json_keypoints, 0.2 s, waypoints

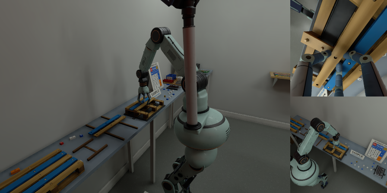R 416 -117 866, -6 0 -100, 100 2 -6, 31, tips 0 -29 147, 18 12 145, -17 12 144. Base. Camera -295 964 1433, 51 -78 -37, -84 -54 -2
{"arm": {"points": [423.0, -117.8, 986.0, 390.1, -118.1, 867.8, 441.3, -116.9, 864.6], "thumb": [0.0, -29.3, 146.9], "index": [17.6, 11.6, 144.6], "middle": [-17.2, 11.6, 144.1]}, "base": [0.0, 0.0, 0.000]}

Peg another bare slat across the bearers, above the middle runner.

{"arm": {"points": [423.4, -117.7, 985.2, 390.4, -118.0, 867.0, 441.3, -116.8, 863.9], "thumb": [0.0, -30.3, 146.9], "index": [18.6, 11.6, 144.6], "middle": [-18.2, 11.6, 144.1]}, "base": [0.0, -0.1, 0.000]}
